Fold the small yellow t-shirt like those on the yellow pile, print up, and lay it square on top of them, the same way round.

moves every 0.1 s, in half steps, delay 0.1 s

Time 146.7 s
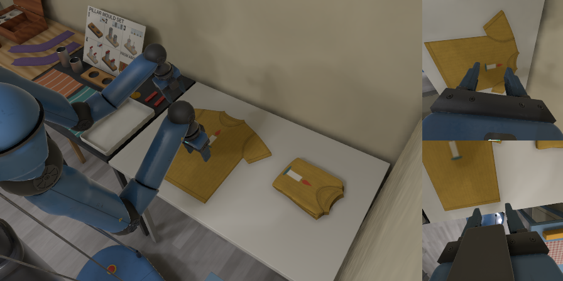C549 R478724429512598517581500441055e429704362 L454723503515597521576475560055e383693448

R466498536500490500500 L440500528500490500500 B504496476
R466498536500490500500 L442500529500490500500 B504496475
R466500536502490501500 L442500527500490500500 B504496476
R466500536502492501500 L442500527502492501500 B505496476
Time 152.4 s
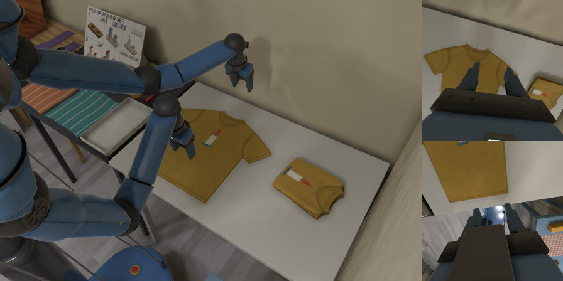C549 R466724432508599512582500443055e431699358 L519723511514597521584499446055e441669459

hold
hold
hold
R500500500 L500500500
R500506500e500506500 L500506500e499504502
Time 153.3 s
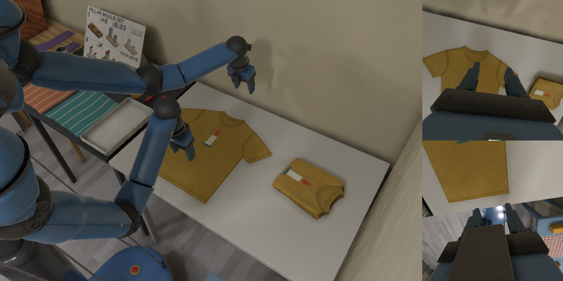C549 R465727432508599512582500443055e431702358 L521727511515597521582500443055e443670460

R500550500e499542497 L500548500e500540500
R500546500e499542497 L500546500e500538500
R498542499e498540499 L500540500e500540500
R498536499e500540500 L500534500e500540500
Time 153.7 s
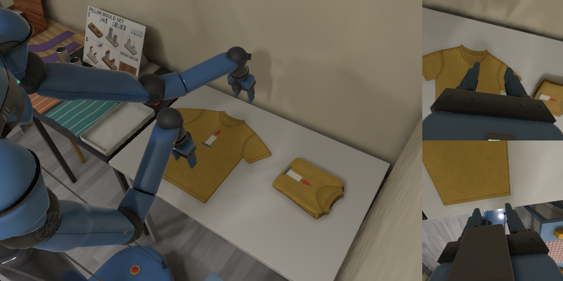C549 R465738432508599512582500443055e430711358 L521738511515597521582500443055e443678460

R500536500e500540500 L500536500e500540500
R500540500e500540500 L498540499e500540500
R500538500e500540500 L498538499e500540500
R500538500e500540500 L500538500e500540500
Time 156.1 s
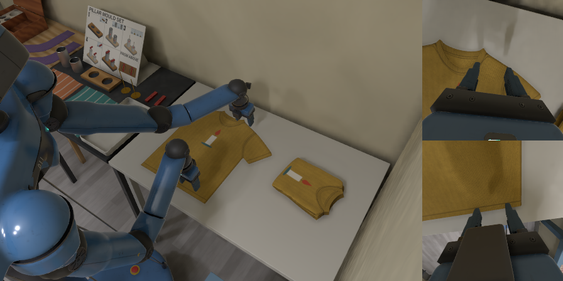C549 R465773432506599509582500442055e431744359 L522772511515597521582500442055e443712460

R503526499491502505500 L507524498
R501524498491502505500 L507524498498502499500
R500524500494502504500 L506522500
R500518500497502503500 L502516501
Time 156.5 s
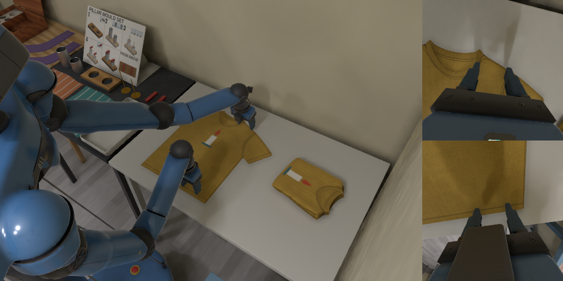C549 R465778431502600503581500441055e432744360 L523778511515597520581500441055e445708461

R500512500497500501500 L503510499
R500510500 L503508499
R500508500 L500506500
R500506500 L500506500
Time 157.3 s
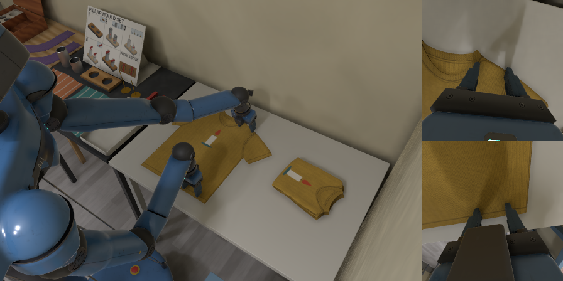C549 R466782432502600501581500441055e432743361 L524782511515597520581500441055e447703462

hold
R500504500499500502500 L500502500500502500500
hold
hold
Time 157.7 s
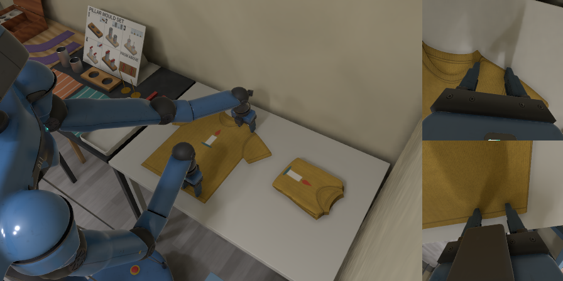C549 R466782432501600501581500441055e432743361 L524782511516597520580500441055e447704462

L500504500
R500506500 L500506500
R500508500
L500508500
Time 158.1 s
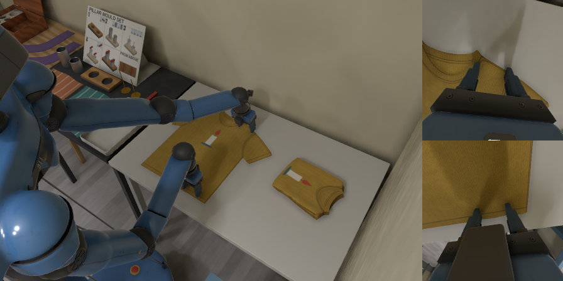C549 R466783432501600501581500441055e432743361 L524782511516597521580500441055e447703462

R500510500
hold
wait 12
R500508500500500500494 L500508500500500500494
hold
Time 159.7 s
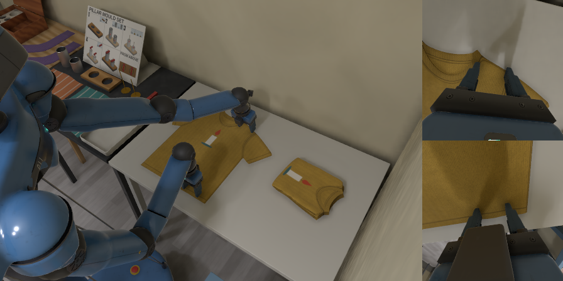C549 R466783432501600501581500441055e432743361 L524782511516597521580500440055e448702462

L500506500
hold
hold
hold
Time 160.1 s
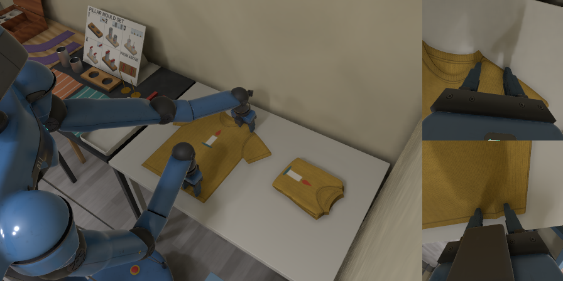C549 R465783432501600501581500441049e432743361 L524782511516597521580500440049e447703462

R501508498500500500495 L500506500500500500495
hold
hold
hold
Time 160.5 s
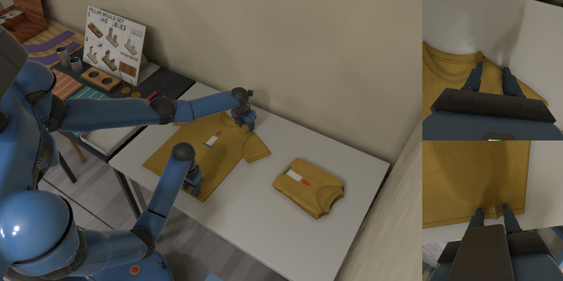C549 R466782432501600502581500441044e432743361 L524782511516597521580500440044e447703462

R501508498500500500493 L500506500500500500493
hold
hold
hold
R500508500497500501495 L500506500497500501495
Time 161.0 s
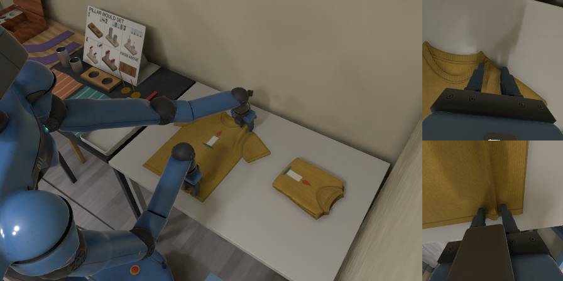C549 R466782432501600502581500441038e432743361 L524782511516596521580500440037e447704462

hold
R500508500500500500500 L500506500500500500500
hold
hold
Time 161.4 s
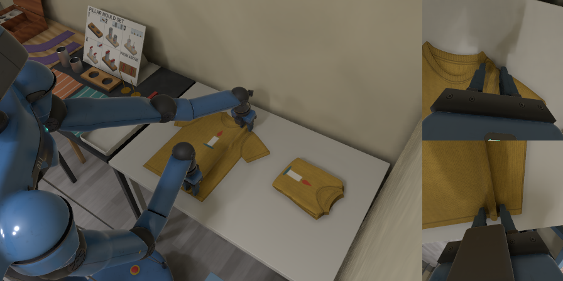C549 R466783432501600501581500441033e432743361 L524782511515597521580500440033e448702462

R501508498500500500495 L500506500500500500495
hold
hold
R500508500500500500494 L500506500500500500495
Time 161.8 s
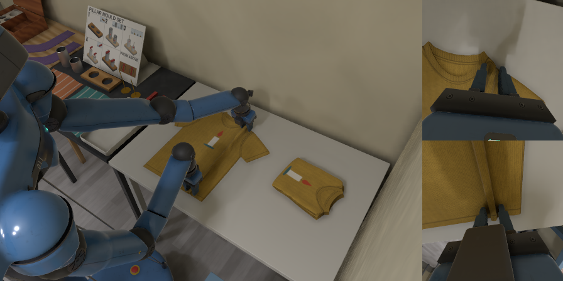C549 R466782432501600502581500441028e432743361 L524782511515597521580500440028e447703462

hold
hold
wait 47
R501508498500500500495 L500506500498498499492
hold
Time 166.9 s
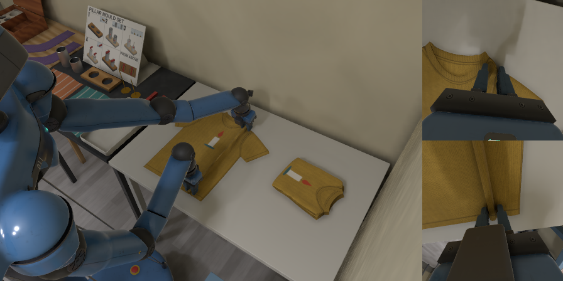C549 R465782432501600502581500441022e432743361 L524782511516597521580500441023e447703462

R500508500499500502493 L500506500500500500500
L500506500500500500504
hold
R501508498500500500494 L500506500499500502495
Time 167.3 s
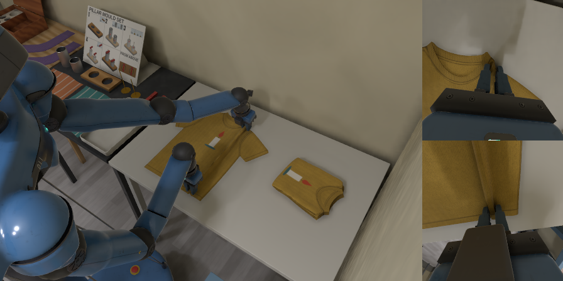C549 R465782432501600502581500441016e432743361 L524782511516597521581500441015e447704462

hold
hold
hold
R500508500498500499497 L500506500500500500497
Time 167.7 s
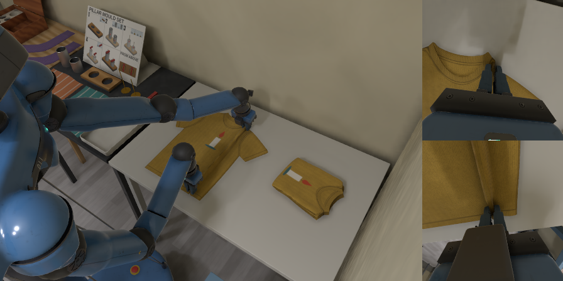C549 R466782432501600502581500441010e432743361 L524782511515597521581500441010e448702462

hold
hold
L500506500500500500494
hold
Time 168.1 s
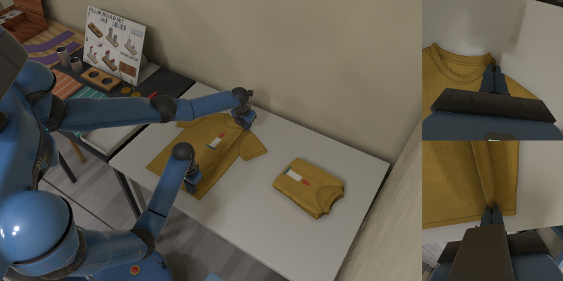C549 R466782432501600501581500441006e432743361 L524782511515597521581500441004e448702462

hold
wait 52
R500502500 L500500500e498496499
R500492500e500486496 L500490500e498486499
R500478500e499476497 L502476501e500474500
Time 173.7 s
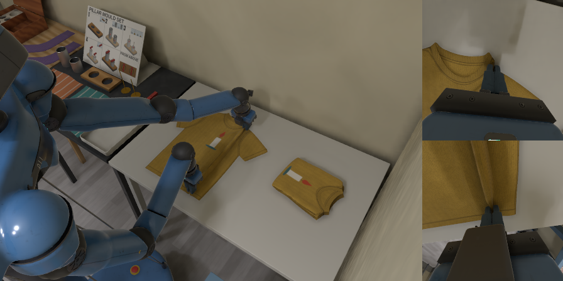C549 R466782432501600501581499441006e432743361 L524781511515597521581500441004e448702462

R499464497500500500495e499466497 L500464500e498468499
R499456497e501460498 L498454499e496468499
R498448499e502458501 L498446499e493474497
R500452500e502460501 L498452499e494470498
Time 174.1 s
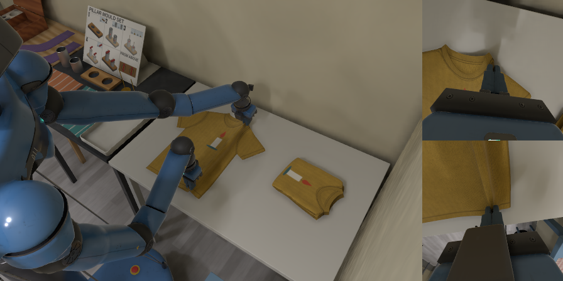C549 R466775431501600501581500441005e432736361 L524774511515597521581500441004e447696462

R500460500e500460500 L500462500e498462499
R500464500e500460500 L500462500e500460500
R500460500e500460500 L500458500e500460500
R500460500e501460498 L501460498e500458500
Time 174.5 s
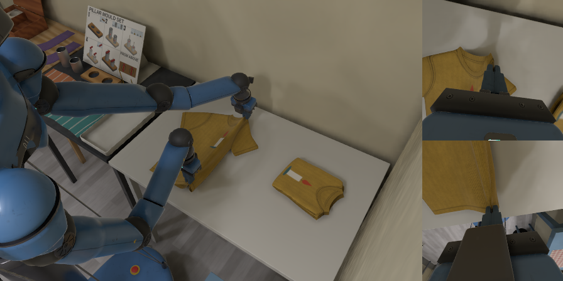C549 R466764432501600501581500441003e432727361 L524763511515597521581500441004e447688462

R500460500e501460498 L501460498e500460500
R500462500e501462498 L500460500e500460500
R500464500e499462497 L500464500e499460502
R498462499e499462497 L500462500e497464501
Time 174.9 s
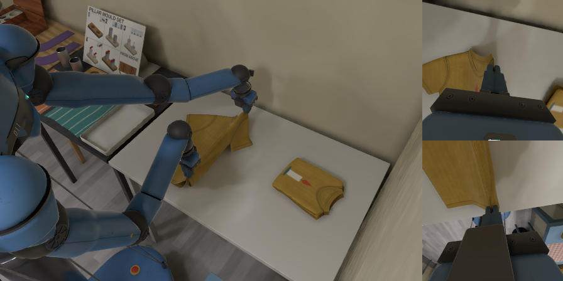C549 R466756432501600501581500441003e432718361 L524755511515597521581500441004e447679462

R498460499e499462497 L500460500e498464499
R500460500e500462500 L498460499e498464499
R500462500e501462498 L498462499e499462502
R500462500e501462498 L500462500e499460502
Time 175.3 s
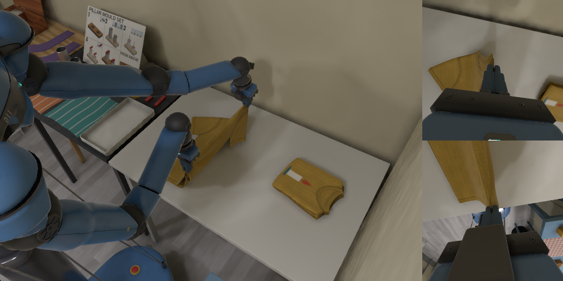C549 R466747432501600501581500441003e432710361 L524746511515597521581500441004e447671462

R498462499e499462497 L500462500e500462500
R500464500e499462497 L500462500e500460500
R500464500e501462498 L500462500e500460500
R500460500e501462498 L500460500e500462500
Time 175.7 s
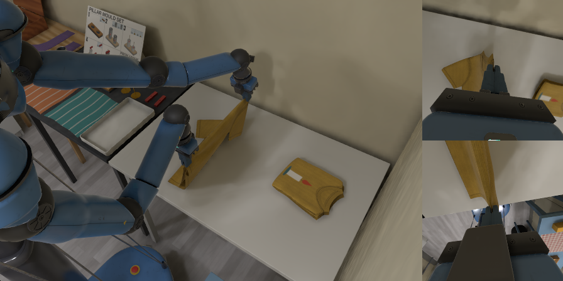C549 R466739432501600501581500441003e432701361 L524738511515597521581500441004e447662462

R498460499e501462498 L498460499e498464499
R498462499e499462497 L498462499e500460500
R500470500e499462497 L500470500e505450504
R501480498e500470496 L500480500e507452505
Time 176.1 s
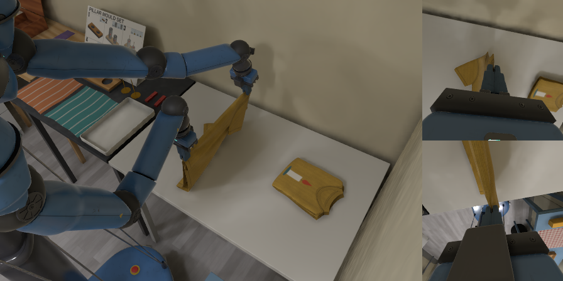C549 R465731432501600501581500441003e432693361 L524730511515597521581500441004e447654462

R501490498e499484497 L500490500e504476501
Le500496500
hold
hold
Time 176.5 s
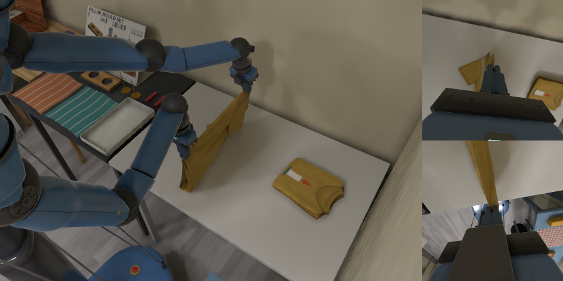C549 R466729431501600501581500441003e432689361 L524728511515597521581500441004e448648462

hold
hold
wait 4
R498496499502500501500 L500498500
R499494497 L499496502499500497500
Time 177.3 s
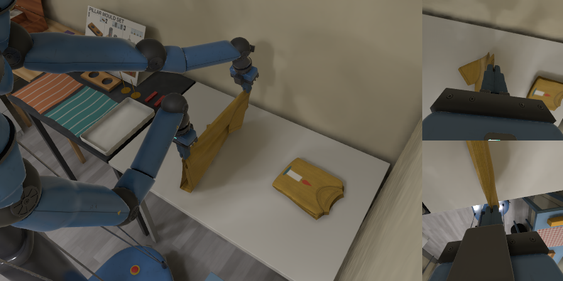C549 R466729432501600501581500441003e432689361 L524728511515597521581500441004e448648462

R501494496501498498500 L497494503499498497500
R501494496 L494496504
R503494497501496498500 L493492506498496499500
R505492498501496498500 L493490506499494497500
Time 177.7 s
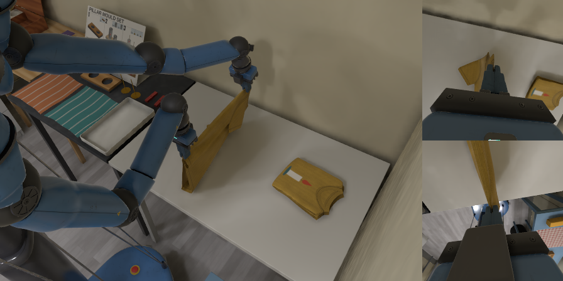C549 R466727431502600502581500442003e432689360 L523727512516597520581499442004e446650462

R508490497499494497500 L491490507499494497500
R508488497500494496500 L490490509499494497500
R508488497500494496500 L488488508499494497500
R509488495500492496500 L486488509499492497500
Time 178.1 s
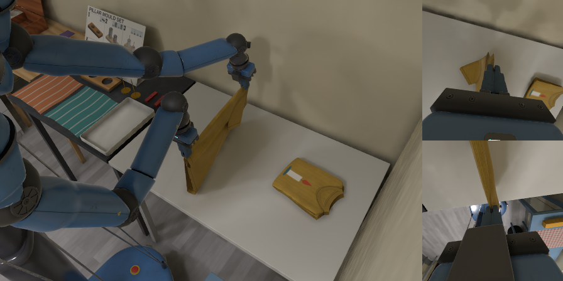C549 R468726431504600502584498445003e432689360 L522725514517597520584497446004e444654462

R510484495500490496500 L482484512497490497500
R511484494500488494500 L480482514497490497500
R515482495500488494500 L479482515498488495500
R515482495500488494500 L477482515498486495500
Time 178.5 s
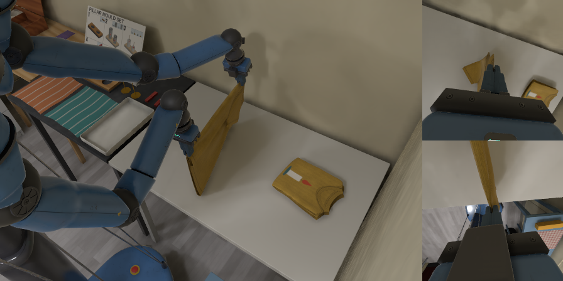C549 R470723430508600503587495452003e432689360 L518722516518596520587494451004e440659463

R517480496498486493500 L473480515498486495500
R519480497498484493500 L469480518498486495500
R520478497498482493500 L469480518496484494500
R520478497498482493500 L469478518497482492500
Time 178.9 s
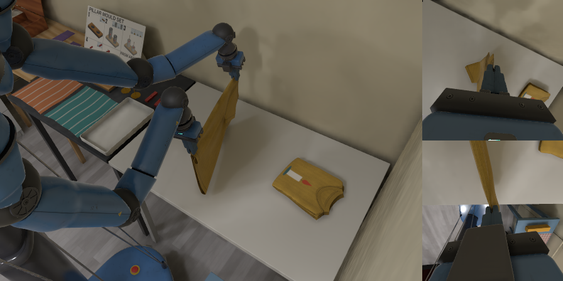C549 R474719429512599503592490461003e433689360 L512718520519596520592490461004e435665463

R522478498498484493500 L467480517498482493500
R522478500499484491500 L466478517498484493500
R522478500499482491500 L464478516498482493500
R523478501498480493500 L462478515498482493500
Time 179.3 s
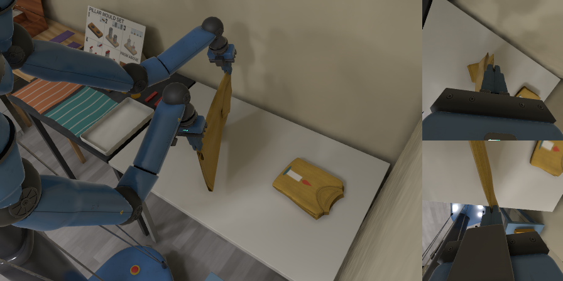C549 R479714428517598504595484474003e434688361 L505713524522595521595484473004e429670464

R525476503498480493500 L460478514498480493500
R526474506497480490500 L457476516499478491500
R529474507498480489500 L455474517499478491500
R529474507500478489500 L451474515497478490500
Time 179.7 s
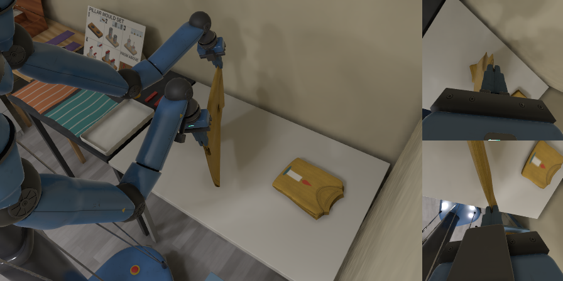C549 R483709429521598506597480487003e436686363 L497709527524594523597479486004e423675463

R529474509500476489500 L450474513499478491500
R529474514500476489500 L446474511500476489500
R530474516500476489500 L447474509500474489500
R531474519500476489500 L447476509502474490500
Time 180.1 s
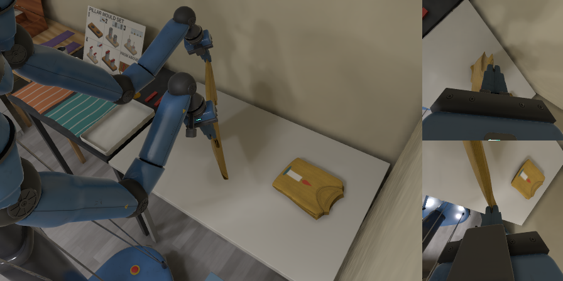C549 R490704431528596510596472504003e439685365 L486703530527592527596471503004e416679463

R531476521502476490500 L448478507502474490500
R530478522502474490500 L447480505501476492500
R529480524502474490500 L447480503503476493500
R528482526502476490500 L448482501503474493500
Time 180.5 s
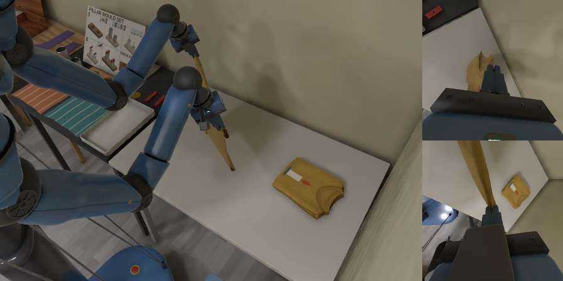C549 R497699436533593516591465521003e442682367 L475698532529590533591463521004e410684460

R528484528502476490500 L449486499503476493500
R527488530503476493500 L451488500503476493500
R526488532503478493500 L453490499503476493500
R524490533503478493500 L455490495502476494500
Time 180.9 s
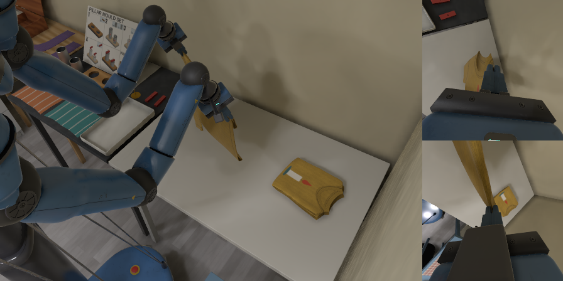C549 R504695443535590525582458539003e445679369 L462694532527587541582457538004e404688457

R522490537503478493500 L455490495504476495500
R522490537503478493500 L455490493504476495500
R521490538505476493500 L458492492504476495500
R519490540505476493500 L458492492504476495500
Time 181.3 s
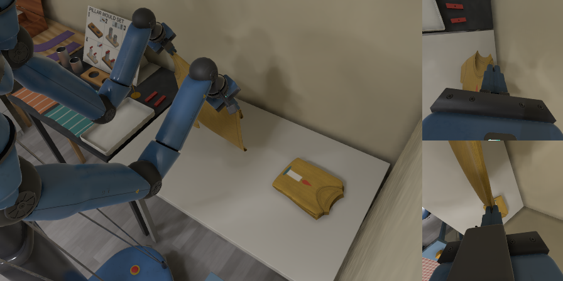C549 R509693451535588532572453551003e448676372 L452692531523585548572452551004e399691453

R518490541503478493500 L459492490504478495500
R516492541502480494500 L463492490504478495500
R514494540504480495500 L465496491503478497500
R511494539504482495500 L469496492503480497500
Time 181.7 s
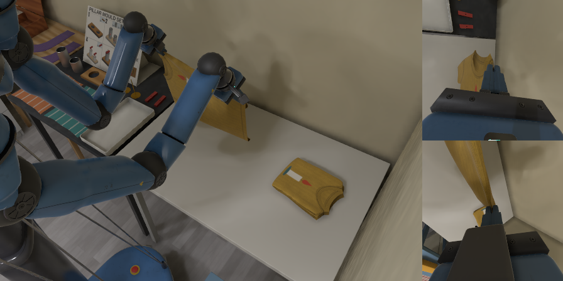C549 R514691460533586540560448561003e452671376 L443690529517582554560448561004e396693448

R510494536502484494500 L471496491503482497500
R508496533501484496500 L476496491503484497500
R507498531503486497500 L478498491503486499500
R507496526503488497500 L481498493503488499500
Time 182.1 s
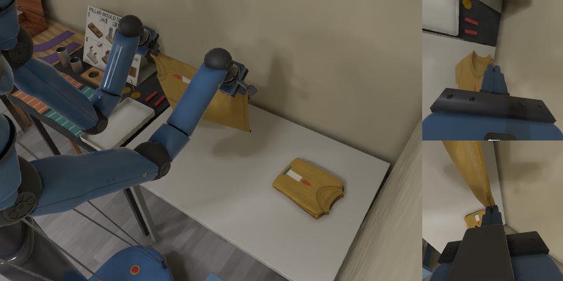C549 R516690468530584546550446568003e455666379 L437690527511580558550445567004e393695445

R504496523501490498500 L484498492503488499500
R505496521501492498500 L486498492503490499500
R502500518501492498500 L488498493501492498500
R501498513501492498500 L491498496501492498500
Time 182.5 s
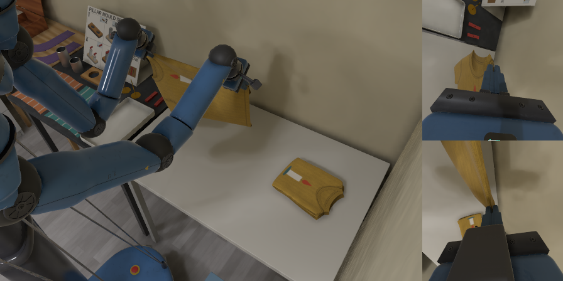C549 R517690474527583549544444570003e457662382 L433689525507579561543443570004e392696443

R500500511 L493498497
R502498507503498499500 L494500498502496501500
R500498504503498499500
hold
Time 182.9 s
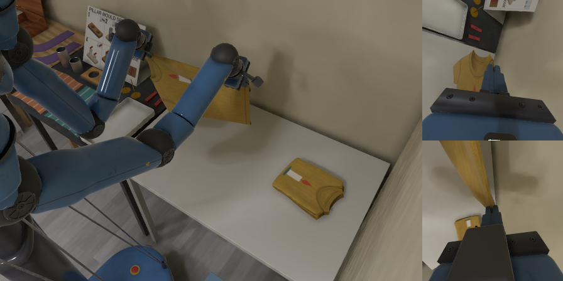C549 R518690477526582551541443572003e457660383 L431689525505579561540442571004e391696442

hold
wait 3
R501500498 L501498498
R502500494 L503498497 B500500501
R505498493 L505498498 B500500503
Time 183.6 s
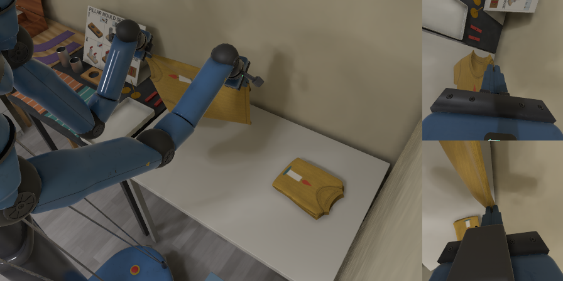C549 R518690477526582551540443571003e458660383 L431689525504579562540442571004e391696442

R506498490500502500500 L508500497500502500500 B501500504
R508498486 L511500494 B501500506
R511500483498504499500 L516500493498504499500 B501500508
R512500481 L518498492 B501500510
